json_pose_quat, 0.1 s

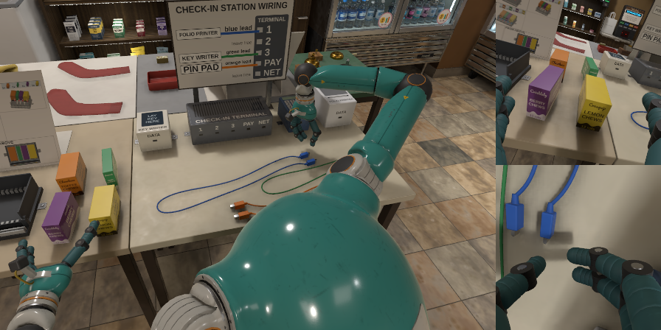R 387 -446 50, -9 -5 -99, 100 0 -9, 24, tips 0 -42 145, 12 -2 139, -12 1 141. L 433 331 138, 87 -48 -11, -45 -87 21, 126, tips 0 75 145, 12 -74 147, -12 -74 147. Base. Camera -123 312 721, 53 -51 -67, -68 -74 3
{"right": {"position": [0.387, -0.446, 0.050], "rotation": [0.014, -0.706, -0.706, 0.051], "gripper": 0.024, "thumb": [0.000, -0.042, 0.145], "index": [0.012, -0.002, 0.139], "middle": [-0.012, 0.001, 0.141]}, "left": {"position": [0.433, 0.331, 0.138], "rotation": [0.234, 0.737, -0.108, 0.625], "gripper": 0.126, "thumb": [0.000, 0.075, 0.145], "index": [0.012, -0.074, 0.147], "middle": [-0.012, -0.074, 0.147]}, "base": [0.000, 0.000, 0.000]}

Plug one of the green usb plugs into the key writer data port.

{"right": {"position": [0.362, -0.488, 0.058], "rotation": [0.008, -0.731, -0.674, 0.102], "thumb": [0.000, -0.042, 0.146], "middle": [-0.012, 0.000, 0.141]}, "left": {"position": [0.433, 0.331, 0.139], "rotation": [0.234, 0.737, -0.109, 0.625]}}
